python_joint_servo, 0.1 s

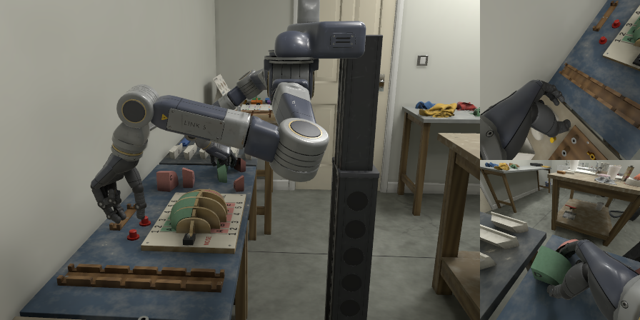R joints 59 73 -123 59 70 -95 -161, 346 -550 14, 1 -50 -87, -100 -4 1, 62, tips 15 9 125, 23 85 125, 6 85 125, -10 40 66, -21 39 60. L joints 88 74 -75 89 82 -83 -22, 413 459 202, -24 8 -97, -91 33 26, 40, tips 15 -19 125, 24 -74 126, 6 -74 126, -10 -40 66, -21 -39 60. Torso joints 679. Base. Camera 114 1268 553, 8 -96 -27, -100 -8 -1
right.servo_j([1.031, 1.279, -2.148, 1.025, 1.215, -1.656, -2.816])
right.gripper.move(0.062)
right.move_thumb(0.015, 0.009, 0.125)
right.move_index(0.023, 0.085, 0.125)
right.move_middle(0.006, 0.085, 0.125)
right.move_ring(-0.010, 0.040, 0.066)
right.move_little(-0.021, 0.039, 0.060)
left.servo_j([1.532, 1.292, -1.312, 1.553, 1.429, -1.455, -0.389])
left.gripper.move(0.040)
left.move_thumb(0.015, -0.019, 0.125)
left.move_index(0.024, -0.074, 0.126)
left.move_middle(0.006, -0.074, 0.126)
left.move_ring(-0.010, -0.040, 0.066)
left.move_little(-0.021, -0.039, 0.060)
torso.move(0.679)
base.move(0.000, 0.000, 0.000)

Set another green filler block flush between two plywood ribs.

right.servo_j([1.033, 1.279, -2.148, 1.027, 1.214, -1.655, -2.816])
right.move_index(0.023, 0.084, 0.125)
right.move_ring(-0.010, 0.041, 0.065)
right.move_little(-0.021, 0.039, 0.059)
left.gripper.move(0.039)
